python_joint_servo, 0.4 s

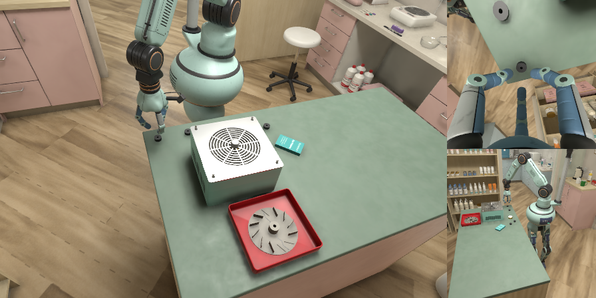R joints 136 39 110 5 35 -3, -351 -329 932, 0 0 -100, -74 -67 0, 35, tips 0 -25 146, 22 13 146, -22 13 146. Torso joints 318. Base. Camera -414 -1019 1560, 29 61 -74, 93 -35 7
arm.servo_j([2.377, 0.679, 1.918, 0.092, 0.605, -0.047])
arm.gripper.move(0.035)
arm.move_thumb(0.000, -0.025, 0.146)
arm.move_index(0.022, 0.013, 0.146)
arm.move_middle(-0.022, 0.013, 0.146)
torso.move(0.318)
base.move(0.000, 0.000, 0.000)

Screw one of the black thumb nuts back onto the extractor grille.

arm.servo_j([2.376, 0.734, 1.921, 0.100, 0.546, 0.009])
arm.move_index(0.023, 0.013, 0.146)
arm.move_middle(-0.023, 0.013, 0.146)
base.move(0.000, 0.000, 0.001)
